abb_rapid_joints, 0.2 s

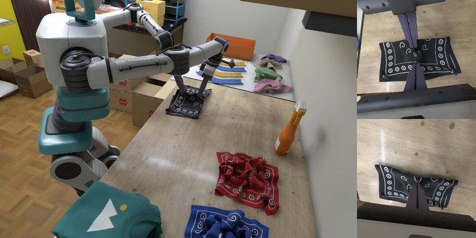R joints 94 0 -98 38 -71 92 -108, 569 -30 911, -16 11 -98, -57 -82 0, 2. L joints 100 28 -102 109 76 -63 51, 495 21 913, 35 -25 -90, -57 -82 0, 2. Torso joints 325. Base. Camera 96 -926 1466, 31 75 -58, 94 -33 9
T_ROB_R: MoveAbsJ [94.1,0.3,-97.8,37.6,-70.5,92.2,-108.3], vmax, fine, tool0;
T_ROB_R: g_MoveTo 1.9;
T_ROB_L: MoveAbsJ [100.0,28.5,-102.0,108.9,76.3,-62.9,50.9], vmax, fine, tool0;
T_ROB_L: g_MoveTo 1.8;
Set_torso [325.4];
Set_base [0.0,0.0,0.0];

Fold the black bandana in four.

T_ROB_R: MoveAbsJ [96.3,0.5,-96.8,38.0,-69.8,94.5,-107.5], vmax, fine, tool0;
T_ROB_R: g_MoveTo 0.0;
T_ROB_L: MoveAbsJ [102.2,29.2,-99.8,109.3,79.9,-65.3,49.2], vmax, fine, tool0;
T_ROB_L: g_MoveTo 0.0;
